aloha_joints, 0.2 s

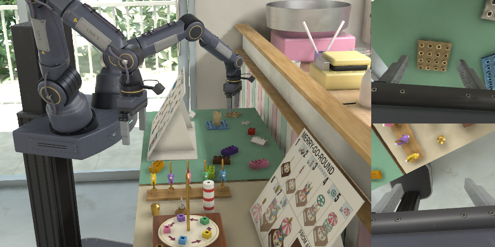R joints 2 9 -6 120 -25 51 7, 353 -285 243, 0 0 -100, 0 -100 0, 110. L joints 34 61 -35 54 21 55 -65, 443 629 40, 0 0 -100, -12 -99 0, 88. Torso joints 579. Base. Camera 910 -1477 747, -30 89 -34, 95 31 -2
[0.595, 1.073, -0.603, 0.942, 0.362, 0.958, -1.133, 0.80, 0.032, 0.150, -0.112, 2.098, -0.429, 0.891, 0.130, 1.00, 0.579, 0.000, 0.000, 0.000]

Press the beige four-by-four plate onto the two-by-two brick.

[0.596, 1.108, -0.621, 0.934, 0.393, 0.935, -1.162, 0.80, 0.032, 0.150, -0.112, 2.097, -0.429, 0.892, 0.129, 1.00, 0.578, 0.000, 0.000, 0.000]
